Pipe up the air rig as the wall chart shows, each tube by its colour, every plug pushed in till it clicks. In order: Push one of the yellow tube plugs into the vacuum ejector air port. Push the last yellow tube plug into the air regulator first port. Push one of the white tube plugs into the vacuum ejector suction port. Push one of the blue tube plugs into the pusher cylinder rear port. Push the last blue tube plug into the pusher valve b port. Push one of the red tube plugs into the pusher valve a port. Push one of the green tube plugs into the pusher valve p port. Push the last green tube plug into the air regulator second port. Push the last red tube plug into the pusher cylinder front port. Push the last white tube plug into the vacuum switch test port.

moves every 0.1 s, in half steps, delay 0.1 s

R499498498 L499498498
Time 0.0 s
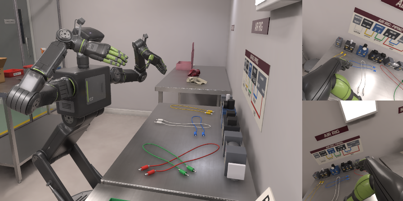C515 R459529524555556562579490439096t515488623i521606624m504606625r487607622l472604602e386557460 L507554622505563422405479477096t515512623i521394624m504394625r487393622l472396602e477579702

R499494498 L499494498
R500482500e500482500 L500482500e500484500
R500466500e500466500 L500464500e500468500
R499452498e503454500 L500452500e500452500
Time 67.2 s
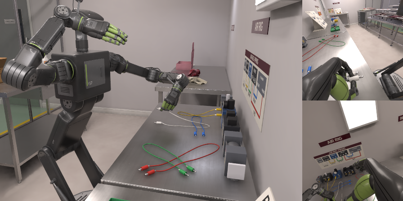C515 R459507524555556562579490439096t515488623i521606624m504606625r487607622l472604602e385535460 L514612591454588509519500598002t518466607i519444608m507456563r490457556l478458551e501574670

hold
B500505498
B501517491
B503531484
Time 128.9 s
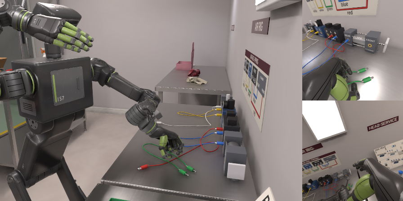C515 R442507446560556557573490433096t515488623i521606624m504606625r487607622l472604602e363535390 L522617463529588463421500438013t517473607i517433608m506457574r490459566l478461559e496582540

hold
hold
hold
L511510488
L523524472
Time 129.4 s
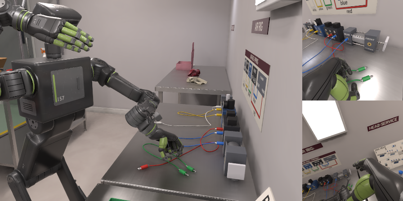C515 R442507447560556557573490433096t515488623i521606624m504606625r487607622l472604602e363535390 L522618463529588463421499438013t517473607i517433608m506457574r490459566l478461559e495583540

L527536467502500499500
L524544469
L516540479500500500500
L508528491
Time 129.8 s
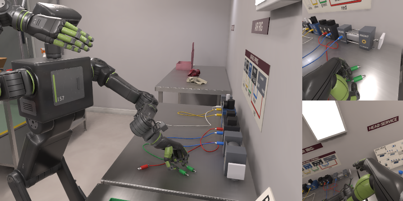C515 R442507446560556557573490433096t515488623i521606624m504606625r487607622l472604602e363535390 L528625456529588463421500438013t517473607i517433608m506457574r490459566l478461559e492584533

L503516500
hold
L500506503
hold
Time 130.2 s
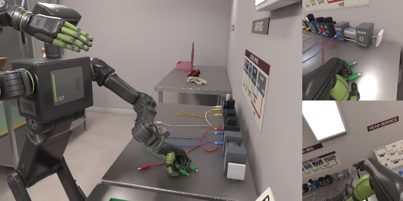C515 R441507447560556557573490433096t515488623i521606624m504606625r487607622l472604602e363535390 L529629454530588463421500438013t518473607i518434607m506457574r490459566l478461559e491585532

hold
Lt500496500i500504501
hold
Lt500496500i500504501
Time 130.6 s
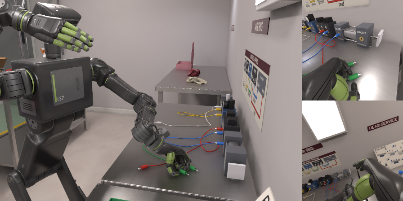C515 R442507447560556557573490433096t515488623i521606624m504606625r487607622l472604602e363535390 L529629454530588463421501438012t518472607i518434607m506457574r490459566l478461559e491585532

Li501504501
Lt499498500i500504501
Lt499498500i500504501
Lt500497500i500499500
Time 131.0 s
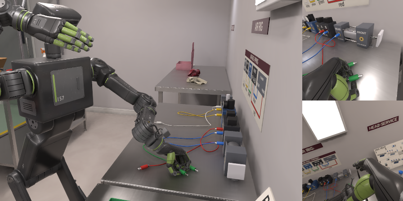C515 R442507447560556557573490433096t515488623i521606624m504606625r487607622l472604602e363535390 L529629454530588463421501438005t518468606i518440608m506457574r490459566l478461559e491585532

Lt500501500i500501500
Lt501493496i502508496m500500498r500500499l501500499
Lt502485492i503516492m500500497r500500497l501500497
Lt502480488i503519488m500500497
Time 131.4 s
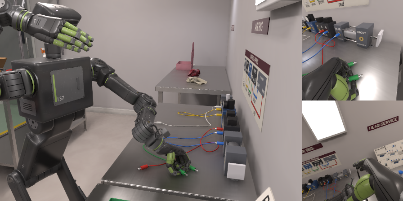C515 R442507447560556557573490433096t515488623i521606624m504606625r487607622l472604602e363535390 L529629454529588463421501438003t518466606i519441607m506457574r490459566l479461559e491585532

Lm500500497r500500497l501500497
Lt502481489m500500497r500500497
Lt502481489i503518489m500500497l500500498
Lm500500497r500500497l500500498
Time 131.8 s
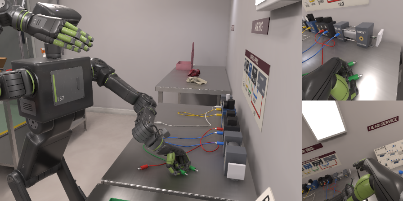C515 R442507447560556557573490433096t515488623i521606624m504606625r487607622l472604602e363535390 L529629454529588463421500438000t518465605i520443606m506457569r490460562l479461555e491585532

hold
L498498504t502481488i503519489m500500497r500499497l500499498e503494500
L499486508e508488503
L503468519498498501500t502481489m500500497
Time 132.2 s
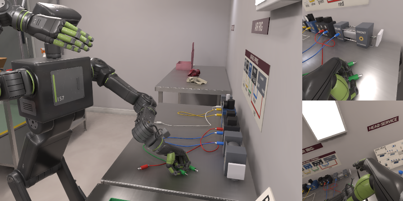C515 R442507447560556557573490433096t515488623i521606624m504606625r487607622l472604602e363535390 L529629454529588463421500438000t518464605i519442607m506457566r490459559l479461553e491585532

L509452535498496501500t501485492i502515492m500499498r499499498l500499499
L517448554497492505500t501490494i502511494m500499498l500499498
L525454576494486508500m500499499
L531462589492482509500t502487493i501514492m500499499r500499499l500499499e525488569
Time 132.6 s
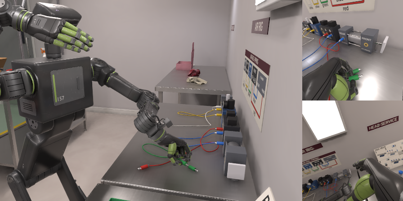C515 R442507446560556557573490433096t515488623i521606624m504606625r487607622l472604602e363535390 L531621461529588463424498436001t517465606i521442608m506456563r490458556l478459551e495582538

L534472595492480512500t502484491i499515491l500499500e520490572
L536478598492480512500t503482490i502517489r500499500e514494578
L535484599489478512500e508496577
L535488599489476512500t502487493i502513493r500499499e504496578
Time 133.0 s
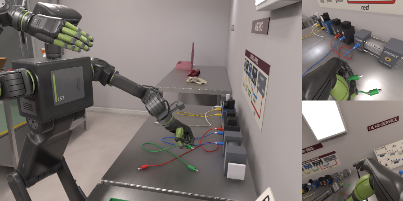C515 R442507447560556557573490433096t515488623i521606624m504606625r487607622l472604602e363535390 L538614481527588461434488426001t517465606i519443608m506455562r490457556l478458550e499580554

L536492598489478512500t502491495i502509495e498496575
L539494598488478510500e494494576
L539498595488478510500t501491496e493490572
L539500595488478510500e489490570
